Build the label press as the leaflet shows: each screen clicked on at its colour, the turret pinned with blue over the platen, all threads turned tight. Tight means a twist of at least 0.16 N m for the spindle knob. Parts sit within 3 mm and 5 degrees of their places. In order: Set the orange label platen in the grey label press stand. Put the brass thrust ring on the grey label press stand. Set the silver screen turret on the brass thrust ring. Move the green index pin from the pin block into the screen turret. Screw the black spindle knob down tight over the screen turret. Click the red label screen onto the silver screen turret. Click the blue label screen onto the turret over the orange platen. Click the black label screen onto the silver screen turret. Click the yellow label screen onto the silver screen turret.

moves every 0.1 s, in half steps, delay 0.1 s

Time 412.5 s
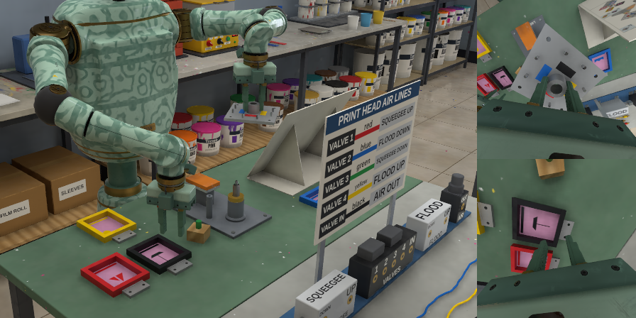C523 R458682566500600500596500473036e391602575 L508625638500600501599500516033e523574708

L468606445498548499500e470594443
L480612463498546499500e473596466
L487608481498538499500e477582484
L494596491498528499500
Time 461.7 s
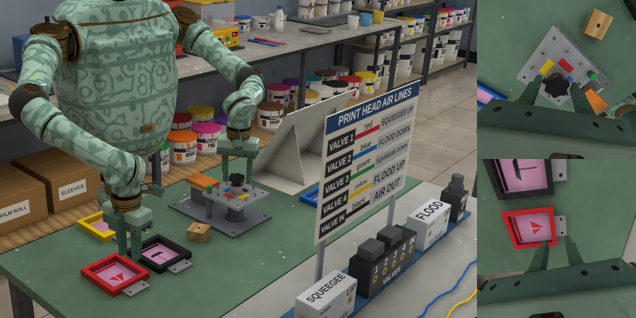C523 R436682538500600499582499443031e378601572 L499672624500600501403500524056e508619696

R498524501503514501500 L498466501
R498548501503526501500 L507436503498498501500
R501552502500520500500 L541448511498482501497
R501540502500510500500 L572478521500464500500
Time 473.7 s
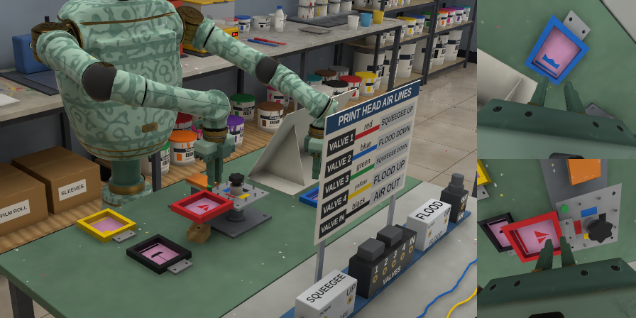C523 R482667609500600500571500571015e415592593 L561681656500600500466500406032e526615718

B494542440
B494545435
B494545435
B494544436
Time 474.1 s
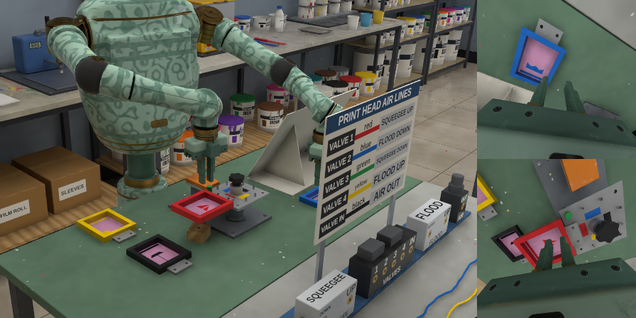C523 R476667611500600500582500557015e407592607 L562681643500600500450500413032e538615711

B494543439
B494538445
B495533452
B496526462
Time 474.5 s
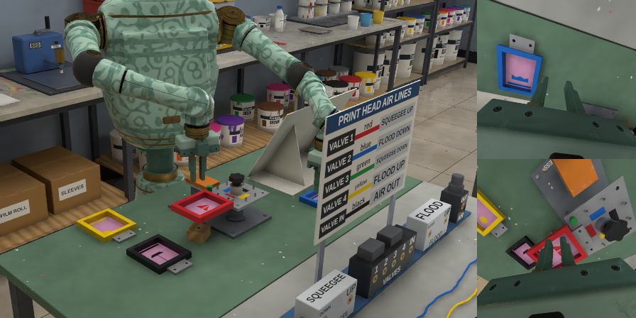C523 R470667614500600500591500541015e402592623 L561681630500600500435500424032e550615701

B497518474
B498510486
hold
hold
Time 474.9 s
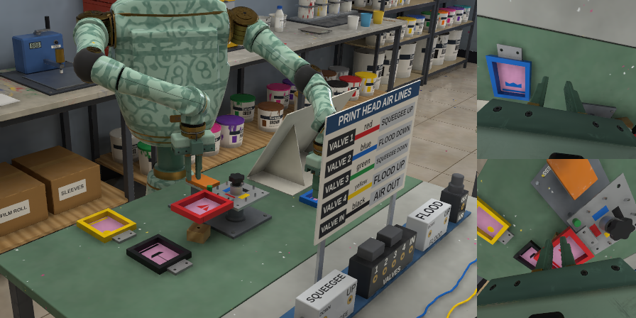C523 R468667615500600500594500533015e400592630 L560681624500600500429500430032e554615695

hold
hold
hold
R468504488500516500506 L514504516500466500500
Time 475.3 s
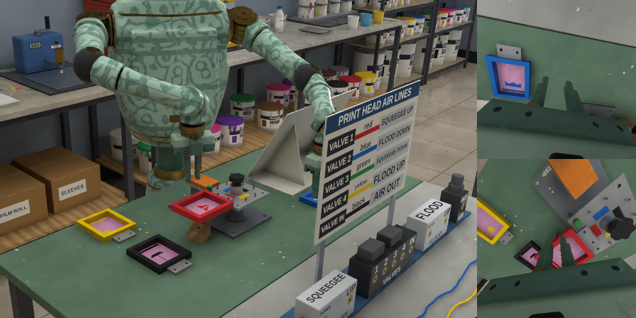C523 R468667615500600500594500533015e400592630 L559681624500600500429500430032e554615695

R431510472500534500511 L530508530500432500500
R402516463500548500500 L538508537500418500500
R388520456500556500505 L539508537500414500500
R381520452500560500500 L539512539500412500500
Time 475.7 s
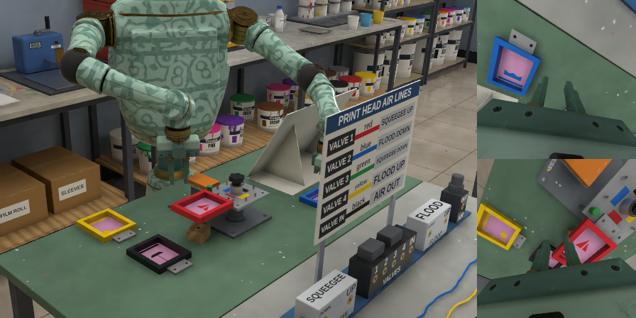C523 R455669610500600500599500512026e389593629 L565682629500600500462500407032e558616700

R378520453500560500500 L539512539500414500500
R378520453500560500500 L539512537500414500500
R380520454502560501500 L538514537499414502500
R381520452502560501500 L538516537499414502500
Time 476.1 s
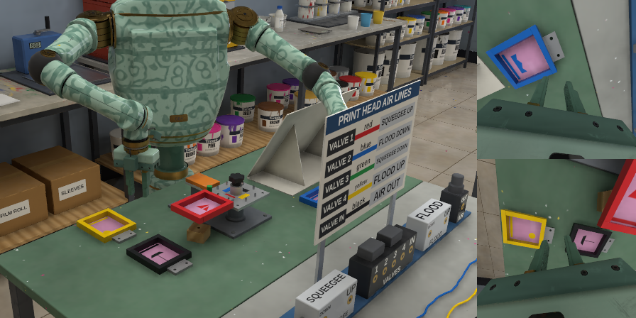C523 R429674600501600500594499466031e368595631 L573685637500600500527500404032e562616707

R383520453500558500500 L536520536500418500500
R382520455499558502500 L529524528500444500500
R384520456499558502500 L518526518500474500500
R397516460500550500500 L509516509
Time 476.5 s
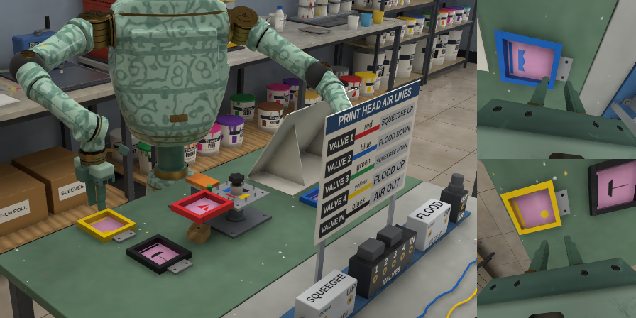C523 R403678590500600500570500429031e355597636 L581690644500600500574500433032e565617713

R416514467500542500500
R440510477500530500500
R461506485500520500500
R479502492499510502500
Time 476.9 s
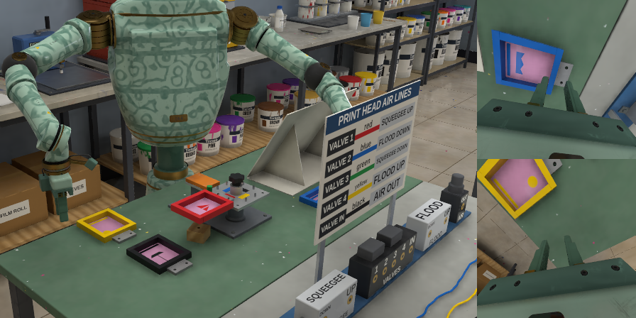C523 R385682583500600501544500410031e349599639 L582692645500600500576500435032e565618713

hold
R500500500
hold
L499504502
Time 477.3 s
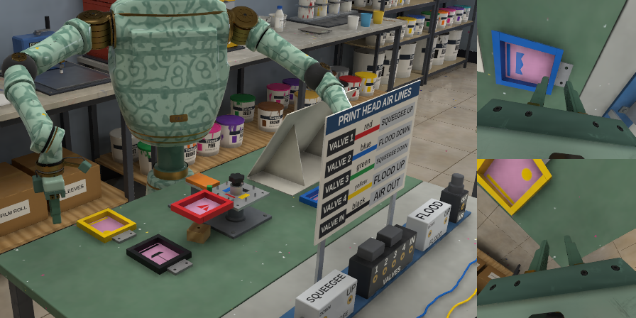C523 R382682582500600500540500408031e349599639 L582692645500600500576500435032e565618713

L496522507502502501500
L495540511502506501500
L494542508
L497530505500502500488
